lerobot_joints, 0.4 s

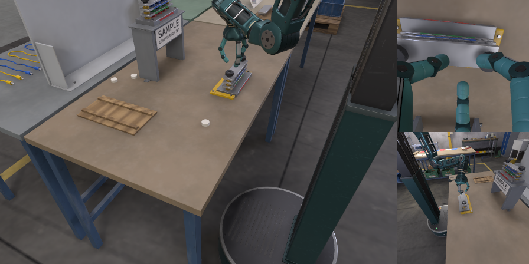R joints 29 8 96 -40 -98 -103, 350 -233 929, 0 0 -100, 41 91 0, 43, tips 0 -30 152, 26 15 153, -25 15 152. Torso joints 828. Base. Camera -4 763 1442, 35 -67 -65, -89 -45 -2
{"j1.pos": 29.4, "j2.pos": 8.0, "j3.pos": 96.3, "j4.pos": -40.2, "j5.pos": -97.9, "j6.pos": -103.3, "grip.pos": 29, "thumb_x.pos": 0.0, "thumb_y.pos": -29.6, "thumb_z.pos": 152.5, "index_x.pos": 25.7, "index_y.pos": 14.8, "index_z.pos": 152.7, "middle_x.pos": -25.5, "middle_y.pos": 14.7, "middle_z.pos": 152.3, "t1.pos": 828.4, "forward.pos": 0.0, "left.pos": 0.0, "turn_left.pos": 0.0}

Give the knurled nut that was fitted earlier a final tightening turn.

{"j1.pos": 35.5, "j2.pos": 7.5, "j3.pos": 97.1, "j4.pos": -34.5, "j5.pos": -83.6, "j6.pos": -121.7, "grip.pos": 29, "thumb_x.pos": 0.0, "thumb_y.pos": -29.0, "thumb_z.pos": 151.8, "index_x.pos": 25.5, "index_y.pos": 15.0, "index_z.pos": 152.8, "middle_x.pos": -25.4, "middle_y.pos": 15.1, "middle_z.pos": 152.2, "t1.pos": 828.4, "forward.pos": -0.1, "left.pos": 0.0, "turn_left.pos": 0.0}
